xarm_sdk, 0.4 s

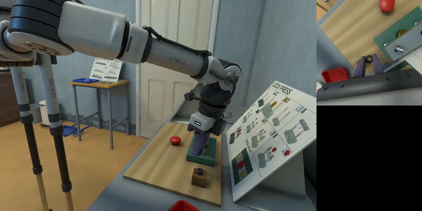R 798 180 89, -17 5 -98, 24 97 0, 21. Base. Camera 901 -260 352, -46 84 -29, 87 49 4
arm.set_servo_cartesian([797.9, 180.4, 89.3, 179.7, -10.0, 166.4])
arm.set_gripper_position(161)
base.move(0.0, 0.0, 0.0)

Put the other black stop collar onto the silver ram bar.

arm.set_servo_cartesian([796.7, 184.2, 109.7, 180.1, -9.9, 201.2])
arm.set_gripper_position(123)
